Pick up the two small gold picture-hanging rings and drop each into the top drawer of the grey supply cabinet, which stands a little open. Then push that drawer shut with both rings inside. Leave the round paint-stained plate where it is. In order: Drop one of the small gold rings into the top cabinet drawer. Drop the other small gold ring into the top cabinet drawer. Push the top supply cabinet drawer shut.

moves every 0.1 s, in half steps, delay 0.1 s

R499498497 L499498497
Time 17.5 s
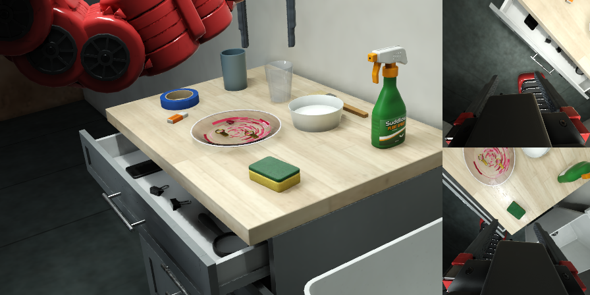C526 R514579523500600500596500473080e502517476 L387597573500600500596500473080e364529529

R499502497 L499502497
R499514497e499514506 L499514497e503516504
R496532498e499534506 L497532496e504534502
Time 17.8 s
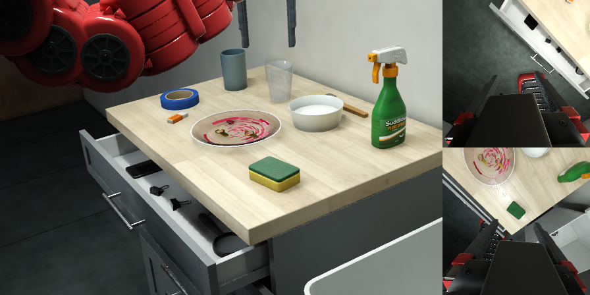C526 R514579523500600500596500473080e502517476 L387597573500600500596500473080e364529529

R496550498e500550504 L496550498e502552501
R498562499e498558504 L498562499e503558504
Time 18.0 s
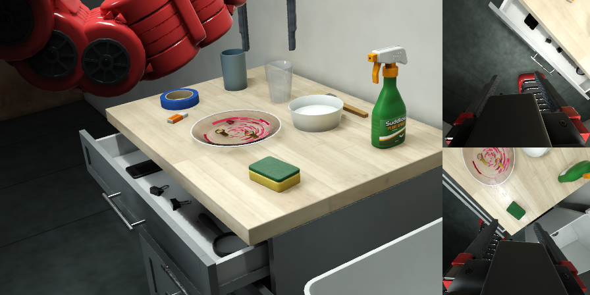C526 R514582523500600500596500473080e502520476 L387600573500600500596500473080e364532529

R499562497e498558504 L498564499e503560504
R499558497e500558504 L499558497e505556503
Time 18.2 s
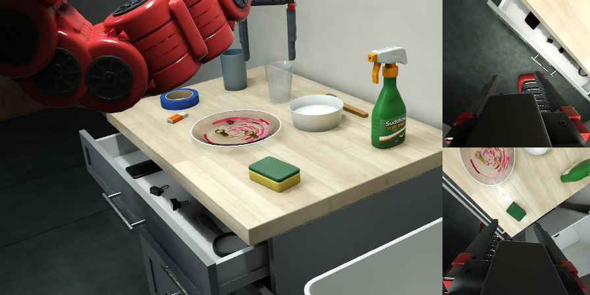C526 R514587523500600500596500473080e502525476 L387605573500600500596500473080e364537529

R497554496e500556504 L499554497e502556501
R497548496e500550504 L499546497e502552501
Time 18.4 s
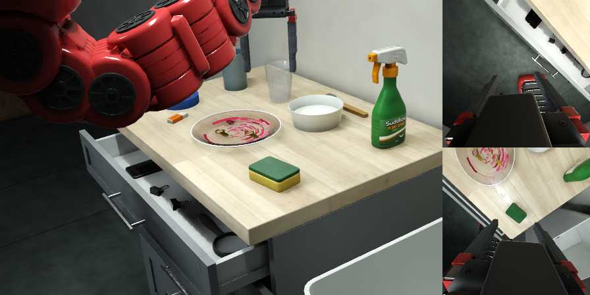C526 R514593523500600500596500473080e502530475 L387611573500600500596500473080e364542529

R499542497e500546504 L499544497e504546502
R499532497e499538506 L496532498e503540504
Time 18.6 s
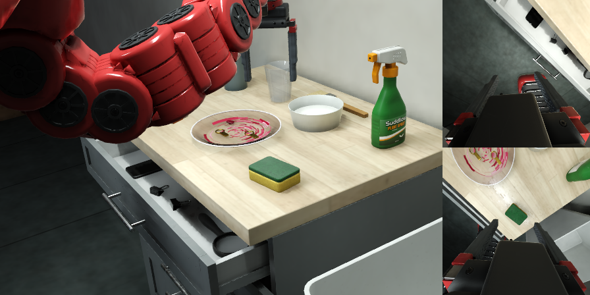C526 R514597523500600500596500473080e502535475 L387615573500600500596500473080e364547529

R499518497 L496518498
hold
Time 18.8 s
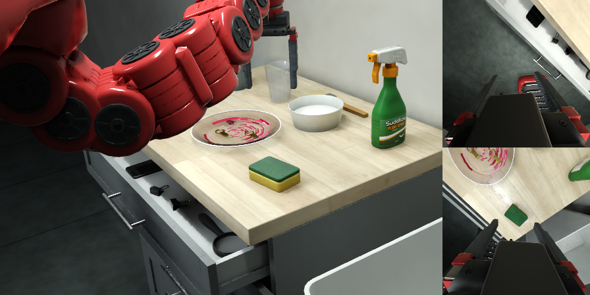C526 R514601523500600500596500473080e502539476 L387619573500600500596500473080e364550529

hold
hold
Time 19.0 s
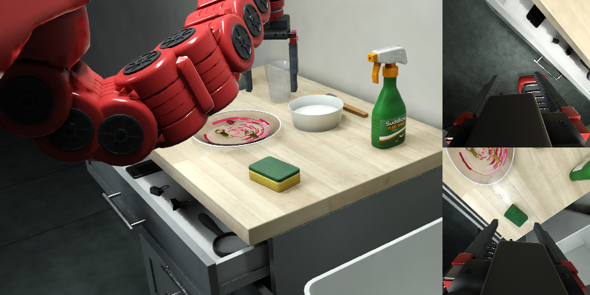C526 R514602523500600500596500473080e502540476 L387620574500600500596500473080e364552529

L499500497
hold
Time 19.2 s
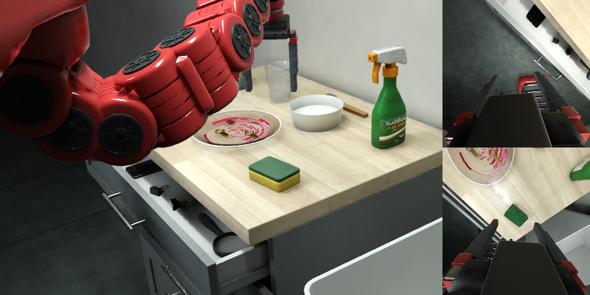C526 R514602523500600500596500473080e502540476 L387620573500600500596500473080e364552529

R495502504501502498475
R486514533505506496500e484518530
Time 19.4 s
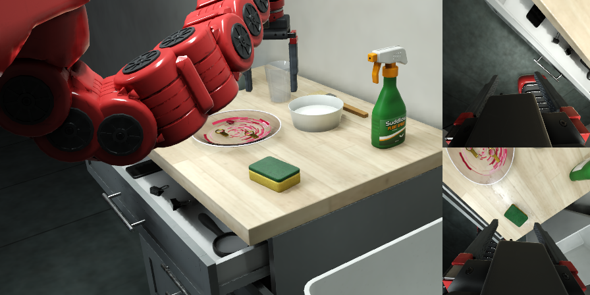C526 R514602523500600500596500473080e502540476 L387620573500600500596500473080e364552529

R473528565508512493500e468524551
R462542593511518492500e456534567
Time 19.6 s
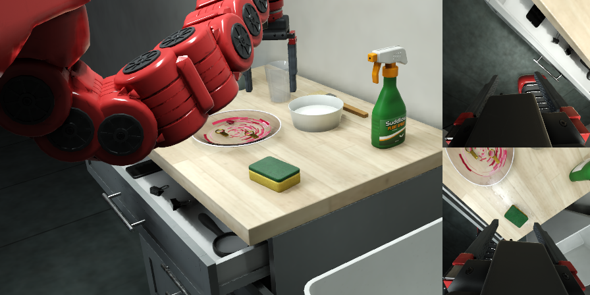C526 R514603525501600501596499472071e501541477 L387620573500600500596500473080e364552529

R456552601513524489500e444540572
R452556604517528486500e438552564
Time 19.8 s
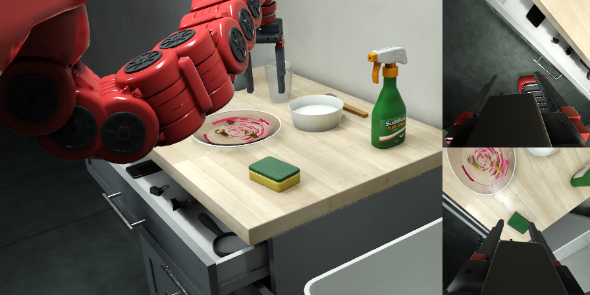C526 R511606532503600503595499468055e498543482 L387620573500600500596500473080e364552529

R450558600520532484500
R449558593523534483500
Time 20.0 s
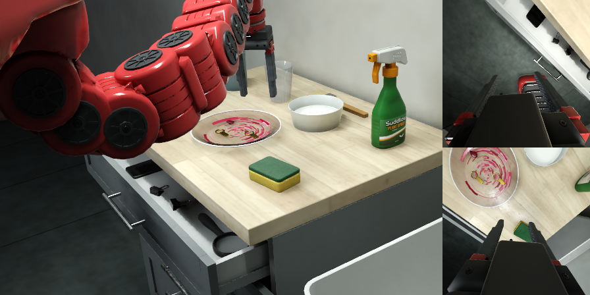C526 R508610539505600505592497462055e493547488 L387620574500600500596500473080e364551529

R450554587524534481500
R449554577524534481500
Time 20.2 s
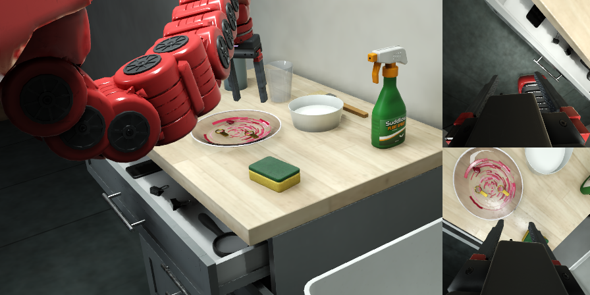C526 R503617550512599511587495450055e487550493 L387620574500600500596500473080e364552529

R448550574524534481500
R450548566524534481500
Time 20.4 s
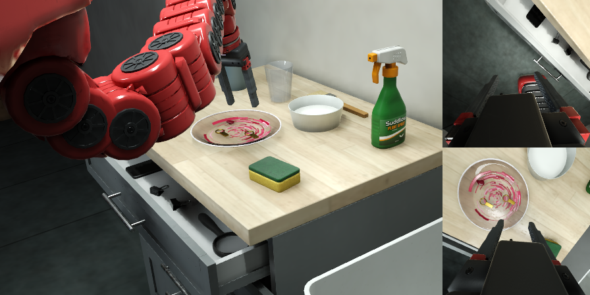C526 R498622557518597516581494441055e480552496 L387620573500600500596500473080e364552529

R453544561524534481500
R455542553524534481500
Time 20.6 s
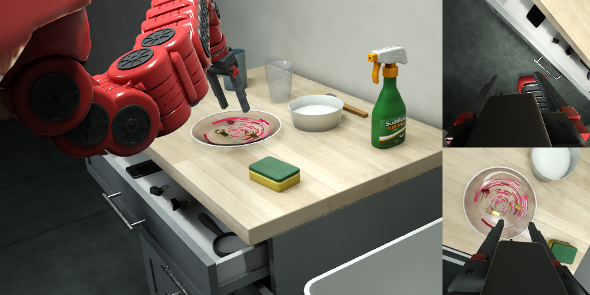C526 R495626562524595519576494435055e473554500 L387620573500600500596500473080e364552529

R455542548523534483500
R456540547523534483500
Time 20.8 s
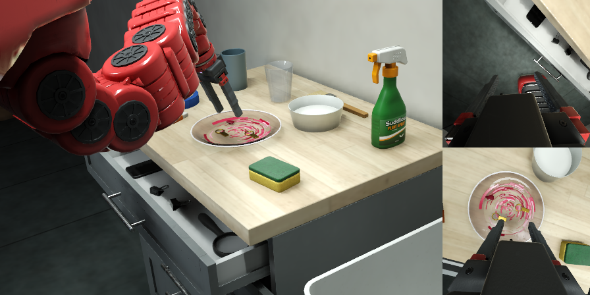C526 R490631568532592522566495425055e466555504 L387620573500600500596500473080e364552529

R459538541520534484500
R471524528516524488500
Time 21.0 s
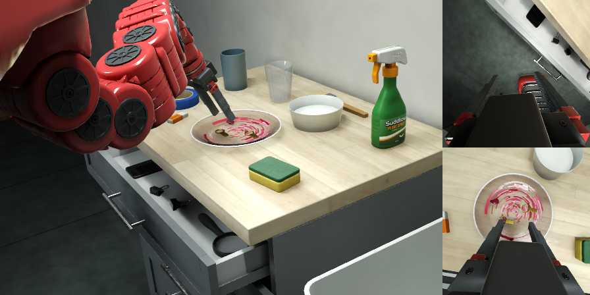C526 R486635572539589524558497419055e459558507 L387620573500600500596500473080e364552529

hold
R499498502
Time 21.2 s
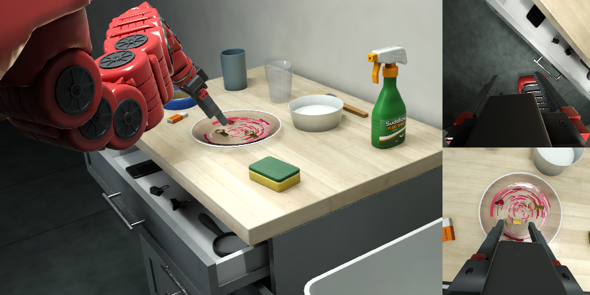C526 R484637575544586525552499414055e453564510 L387620573500600500596500473080e364552529

hold
hold
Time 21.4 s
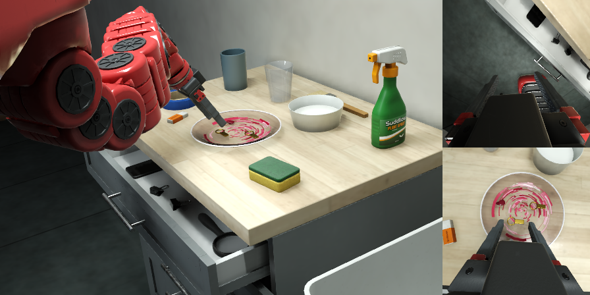C526 R483638576546585526549500413055e452565510 L387620574500600500596500473080e364552529

hold
hold
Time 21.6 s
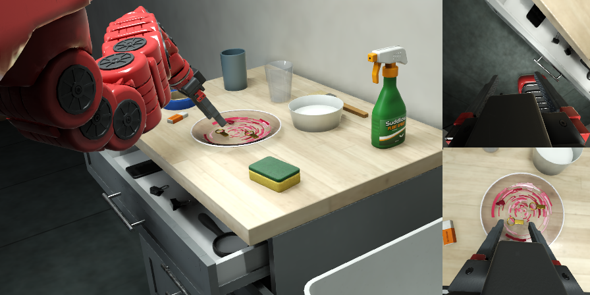C526 R483638576546585526549500413055e452565510 L387620573500600500596500473080e364552529

Re501540494 Le503498506
R498496495
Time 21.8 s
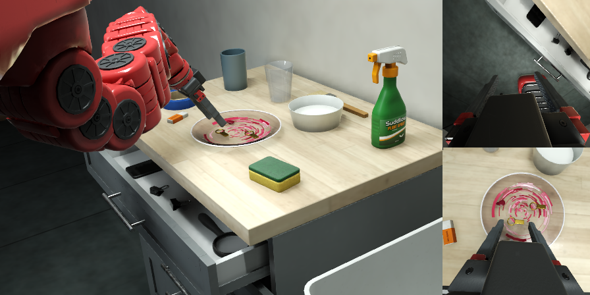C526 R483638576546585526549500413055e452565510 L387620574500600500596500473080e364552529

hold
hold
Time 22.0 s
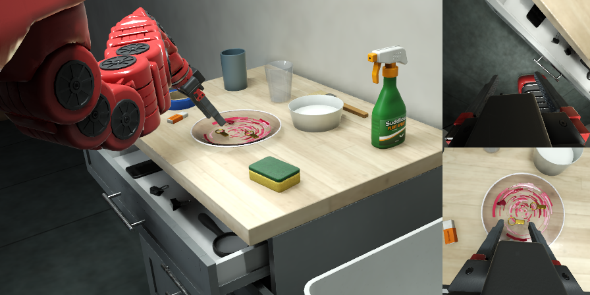C526 R482637577546585526549500413055e453568509 L387620573500600500596500473080e364552529

R500498496
hold
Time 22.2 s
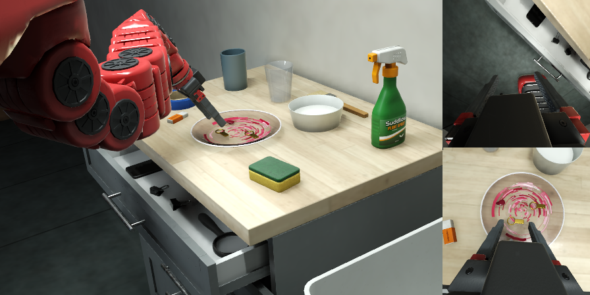C526 R482638576546585526549500413055e453570509 L387620573500600500596500473080e364552529

hold
R508518502
